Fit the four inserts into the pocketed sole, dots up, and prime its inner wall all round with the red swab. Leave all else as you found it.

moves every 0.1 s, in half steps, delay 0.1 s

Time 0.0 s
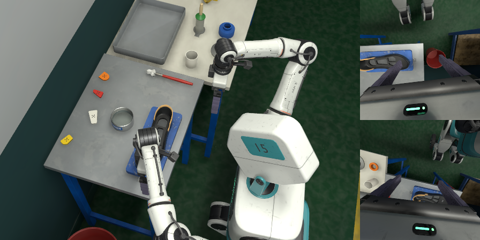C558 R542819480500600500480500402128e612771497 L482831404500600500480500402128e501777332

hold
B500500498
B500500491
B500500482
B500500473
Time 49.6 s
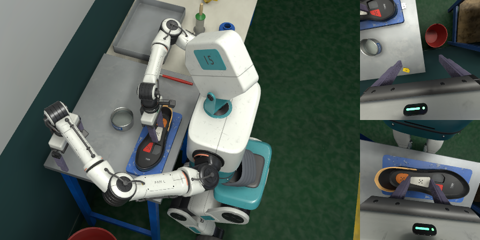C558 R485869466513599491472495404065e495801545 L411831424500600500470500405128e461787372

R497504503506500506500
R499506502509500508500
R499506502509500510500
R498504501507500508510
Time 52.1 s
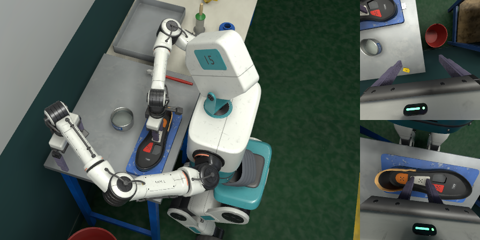C558 R485871466500600500472500404040e494796540 L411831424500600500470500405128e461787372

hold
R501490502 L490514516501506502460
R501462504 L479530534501512504460
R503430510e519462509 L468544552501518504460
R507416523500500500500e529456518 L463554564502524506500
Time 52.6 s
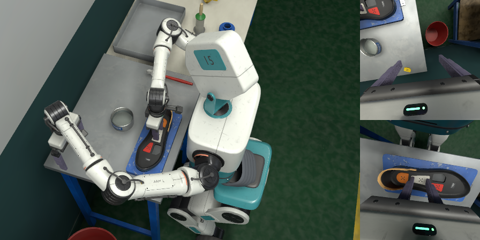C558 R485865467500600500472500404040e496792542 L408836428498600501464500407128e458789377

R514436552499500498500 L460560569502526508500
R524466580499500496500 L458560569504526507460
R528488594 L457560572504526507472
R530500598501500496500 L458560569504526507500e484530557
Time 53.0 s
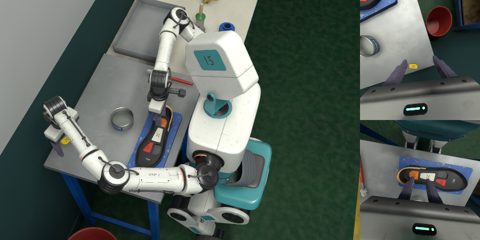C558 R489853480501600499472499404040e506791556 L399849444495600503446500416088e453796389

R530502598 L460560567506524506500e485528561
R530504598501500496500 L462554562504522507500
R530504598501500496500 L474540545504516505500
R530504598501500496500e584528564 L483524528503510503500
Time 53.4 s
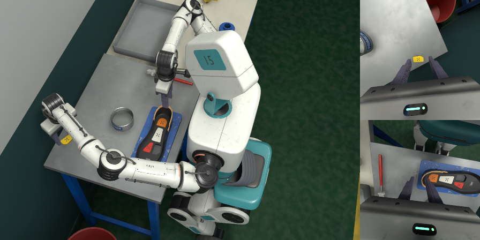C558 R496854502503600499472500404040e522798574 L391862458492599507432500427060e451802402

R530502598501500496500e591528558 L490510514
R530502598501500496500e590532548 L496504507501502502500
R530502598501500496500e592534541
R528506594501500496500e591534533
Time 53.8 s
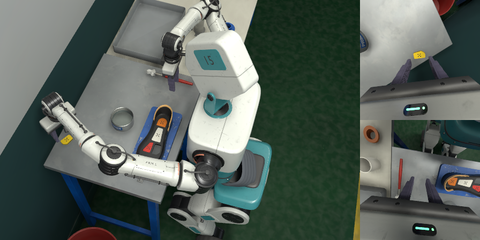C558 R502854523506600498472500404040e543805586 L390864461491599509430500429060e451803404

R524524580 L499500498500500500500
R519542563501500498500
R510542534
R501532510
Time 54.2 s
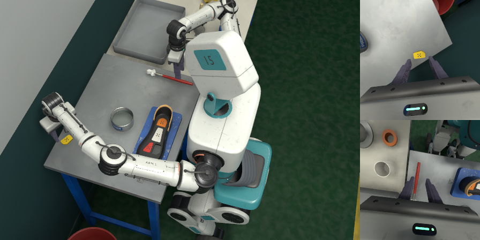C558 R508861539508600497472499404040e557812589 L389864461491599509430500429060e451804404

R498520501
R500510500
R500504500
hold
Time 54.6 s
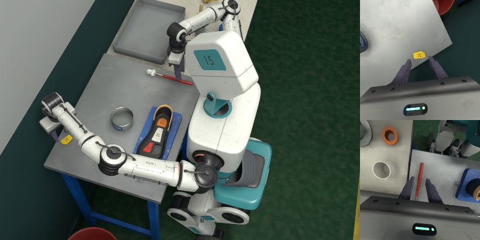C558 R507864540508600498472500404040e558813589 L389864461491599509430500429060e451803404

hold
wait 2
L501524502
L501550504
L501554502
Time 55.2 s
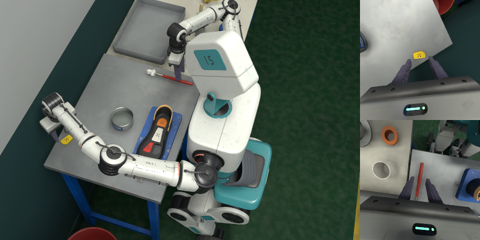C558 R507864540508600498472500404040e557813589 L390867461491599509430500429060e450806404

L500540500
L500522500
L500508500
hold
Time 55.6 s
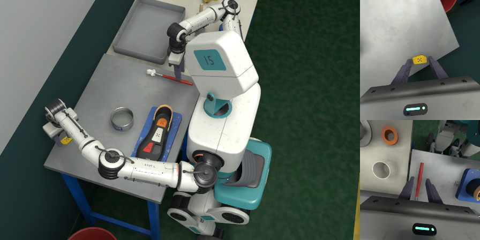C558 R507864540508600498472500404040e557813589 L390875461491599508430500429060e450809403

hold
L500500500500500500473
hold
hold
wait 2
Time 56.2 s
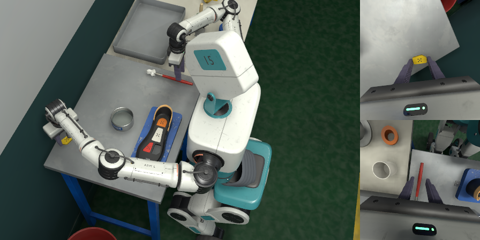C558 R507864540508600498472500404040e557813589 L390875461491599509430500429046e450809403

hold
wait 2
L506476500500498500500
L516454499500496500500
L549458496500492500500e506462458
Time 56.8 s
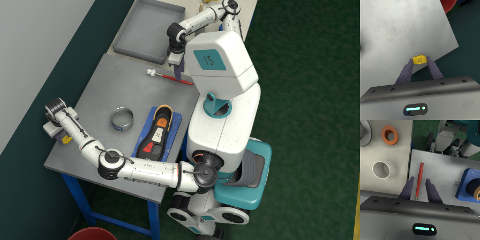C558 R507864540508600498472500404040e557813589 L391870461491599508431500428046e450806401

L581478490499488498500e509460434
L600486486499484498500
L607488488501482498500
R500500500 L607488488501482498500
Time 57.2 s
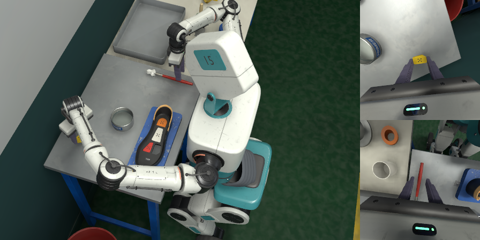C558 R507864540508600498472500404040e557813589 L411866459489599508439500420046e452799386

L609488488499482498500
L609488488499482496500e517474466
L609490488499484496500e517472474
L610490490499484498500e514476479
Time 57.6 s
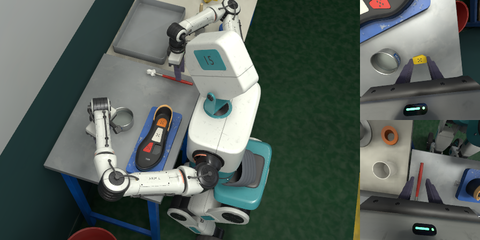C558 R507864540508600498472500404040e557813589 L435863456489599506450500413046e456793378

L608488490499482498500e514476485
L607488488499482498500e514474492
L609488488499482498500e514472498
L608488490499482498500e512468507
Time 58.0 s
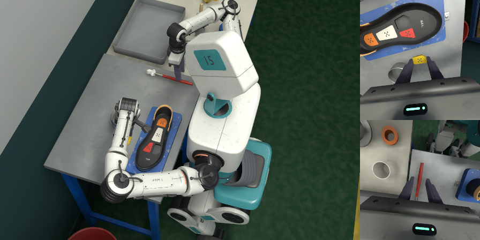C558 R507864540508600498472500404040e557813589 L459861453488599505463500407046e459787375

L601490490499484498500e512468513
L575500492499488496500e508478512
L543510497501494496500
L519512501501496498500
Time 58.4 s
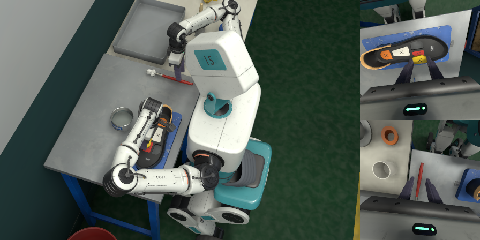C558 R507864540508600498472500404040e557813589 L475861451488599504471500404046e461783378

L506506500
L502502501
hold
hold
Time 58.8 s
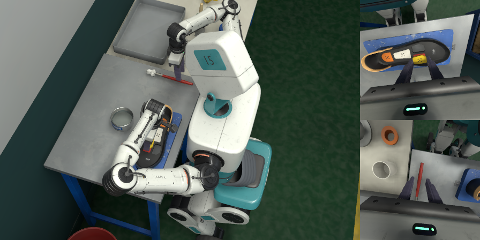C558 R507864540508600498472500404040e557813589 L476861451488599504472500404046e461783378

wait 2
L521508494494502494500
L539516490488502489500
L531526493486500488500
L517532495488500489500
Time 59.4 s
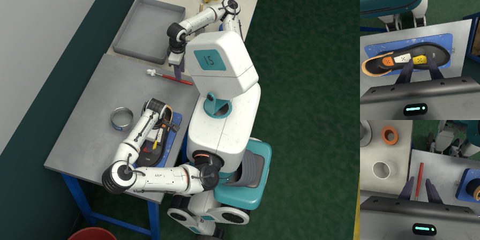C558 R507864540508600498472500404040e557813589 L482864450493600498471496404046e460783383

L508528498493500492500
L502516501
L499506502
L497502503501500502500
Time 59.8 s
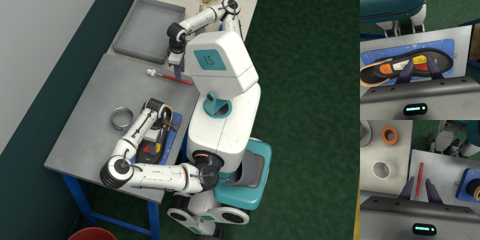C558 R507864540508600498472500404040e557813589 L483869450499600493471493405046e458786386

L497502503504500505500
L499504502509502508500
L501504502511502509500
L501504502511500509500
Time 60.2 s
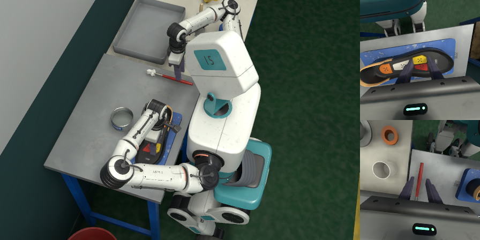C558 R507864540508600498472500404040e557813589 L483869450494600497470496405046e459785384

L500504500509500508500
L500502500506500506510
L500500500503500503507
L500498500
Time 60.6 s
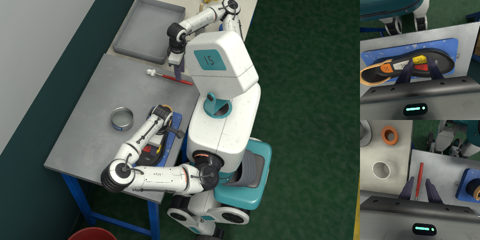C558 R507864540508600498472500404040e557813589 L483870450489599503471500404046e459784382

hold
hold
L500498500
L500496500
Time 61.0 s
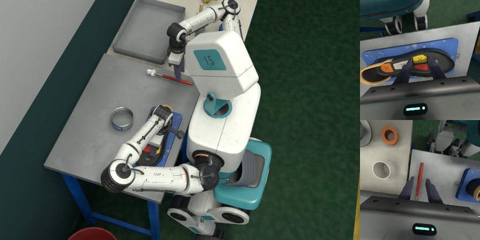C558 R507864540508600498472500404040e557813589 L483870450489599504470500404053e459784382

L500488500
L500484500500500500468
L503490497498500494500
L505498496497500489500e500504494
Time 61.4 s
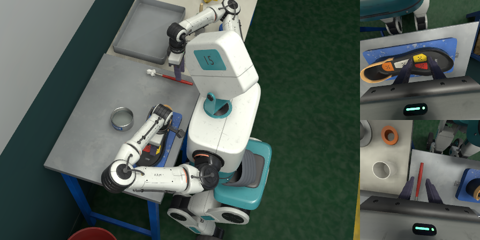C558 R507864540508600498472500404040e557813589 L483867450489599503470500404053e460784380

L504502499495500485500
L500502500495500485500
L500506500
L500510500
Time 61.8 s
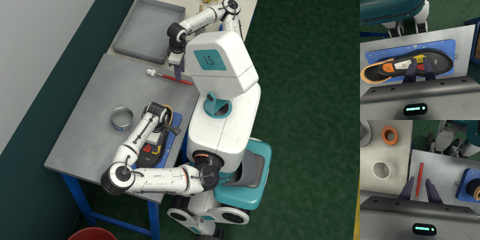C558 R507864540508600498472500404040e557813589 L484867449500600500471500404021e459786380

L500512500500500500500
L500514500
L500518500
L500518500
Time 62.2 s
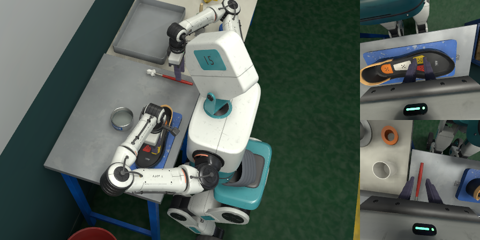C558 R507864540508600498472500404040e557813589 L484870449500600500470500404021e458788380

L500516500
hold
hold
hold
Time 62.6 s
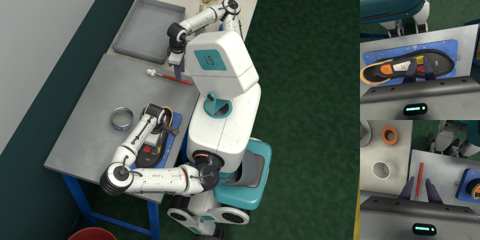C558 R507864540508600498472500404040e557813589 L484871450500600500470500404021e458788381

R498524501 L499488498
R498548501500502500500 L494464494500500500540
R502550501 L470448478500500500540
R502540499 L445450458500500500540
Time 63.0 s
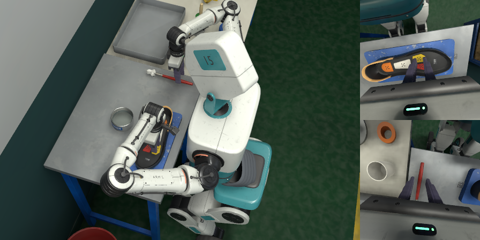C558 R507872540508600498471500404040e559816590 L481864447500600500470500404021e460787376

R499524498 L429464444500500500540
R500508500500500500460 L421476440500500500540e525520425
L420482436498500501528
L420482436
